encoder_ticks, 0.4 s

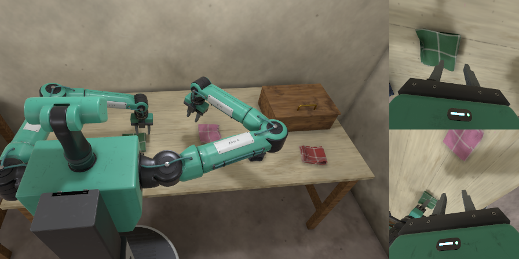R joints 112 79 -108 120 -83 81 -98, 482 -385 243, 11 13 -99, -65 -74 -17, 39. L joints 91 -2 -108 81 -86 75 -97, 536 -125 93, -1 5 -100, 0 -100 -5, 50. Torso joints 628. Base. Camera -442 -264 1169, 67 -10 -74, -11 -99 3
3323,2942,824,3417,1103,2975,938,39,3087,2023,825,2975,1067,2906,943,50,628,0,0,2048

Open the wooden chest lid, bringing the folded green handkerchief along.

3323,2942,824,3418,1103,2975,938,39,3054,2019,800,2950,1044,2885,949,50,628,0,0,2048
